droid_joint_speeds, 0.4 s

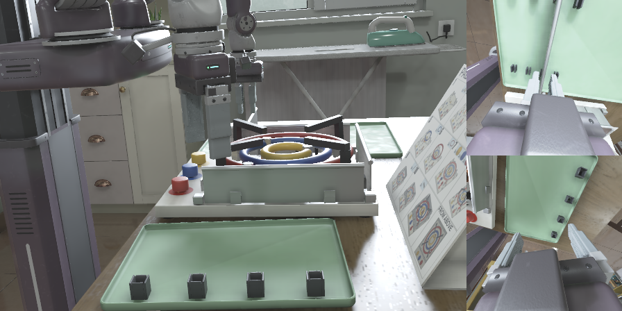R joints 37 29 12 129 -1 10 -64, 292 -361 201, 0 0 -100, 48 -88 0, 94. L joints 27 16 61 99 0 4 60, 291 306 113, 0 0 -100, 100 -5 0, 23. Torso joints 776. Base. Camera 416 -1059 383, -12 95 -28, 99 10 -7

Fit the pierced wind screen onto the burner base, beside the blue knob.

[0.00, 0.00, 0.00, 0.00, 0.00, 0.00, 0.00, 0.00, 0.21, 0.15, -0.05, -0.15, 0.03, 0.05, -0.23, 0.76, 0.000, 0.000, 0.000, 0.000]
